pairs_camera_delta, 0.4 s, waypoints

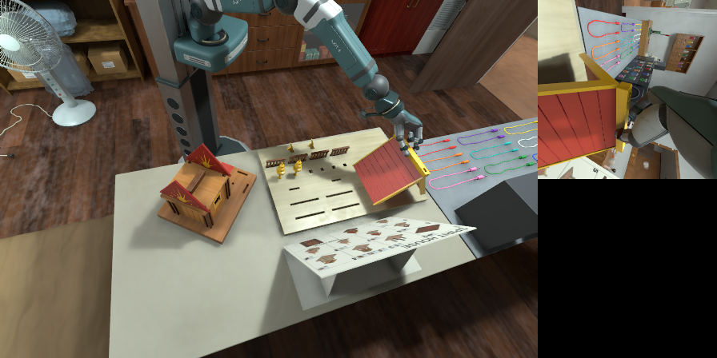R 455 -88 777, 15 99 7, 97 -16 20, 5, tips 16 33 124, 17 60 125, 7 45 63. Base. Camera 1588, 8 -54 -84

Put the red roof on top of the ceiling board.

position x=-120 y=+10 z=-81 rotation rx=-0.9 ry=+4.6 rz=+7.0 grip=-5 thumb thumb_x=+0 thumb_y=+16 thumb_z=-5 index index_x=+2 index_y=-15 index_z=-6 middle middle_x=+0 middle_y=+0 middle_z=+0 | base forward=+0 left=+0 turn_left=+0.0
